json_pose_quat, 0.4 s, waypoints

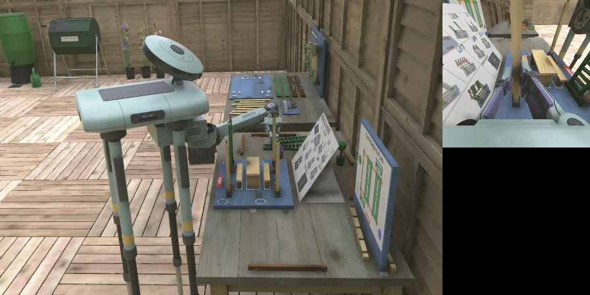R 629 122 156, -40 -88 -24, -91 41 -1, 14. Base. Camera -282 -1649 962, 31 87 -39, 93 -36 -4
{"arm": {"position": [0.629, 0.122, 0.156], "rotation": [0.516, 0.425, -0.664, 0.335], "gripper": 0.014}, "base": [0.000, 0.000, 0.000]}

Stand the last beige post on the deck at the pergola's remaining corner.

{"arm": {"position": [0.629, 0.121, 0.155], "rotation": [0.511, 0.429, -0.669, 0.327], "gripper": 0.033}}
